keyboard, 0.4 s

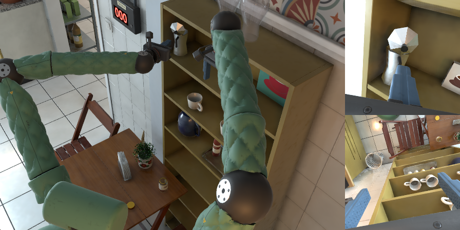R 155 722 934, 0 100 0, -60 0 80, 110. L -13 831 1365, 47 11 88, 88 0 -47, 0. Camera 2543, 0 68 74, 100 -1 0

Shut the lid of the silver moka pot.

R> w1 L> d17 f6 w33 i4 l2
